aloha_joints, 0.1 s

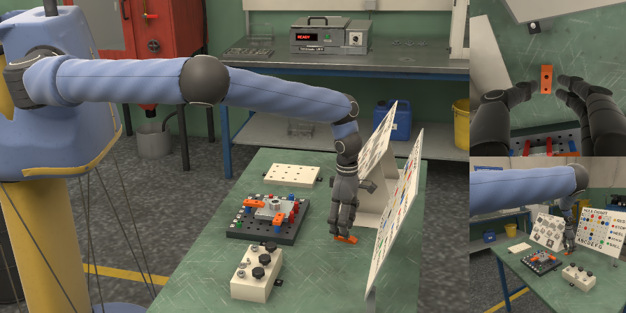R joints 98 23 -122 69 -67 16 -108, 942 -227 45, -1 -2 -100, -41 -91 3, 32, tips 0 -29 176, 15 27 178, -15 26 178. Torso joints 749. Base. Camera 871 -1678 945, -15 90 -42, 99 14 -6
[1.717, 0.405, -2.126, 1.213, -1.169, 0.283, -1.892, 0.21, 0.000, -0.029, 0.176, 0.015, 0.027, 0.178, -0.015, 0.026, 0.178, 0.749, 0.000, 0.000, 0.000]

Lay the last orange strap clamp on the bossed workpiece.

[1.697, 0.400, -2.127, 1.201, -1.154, 0.273, -1.893, 0.22, 0.000, -0.028, 0.176, 0.015, 0.026, 0.178, -0.015, 0.025, 0.178, 0.749, 0.000, 0.000, 0.000]
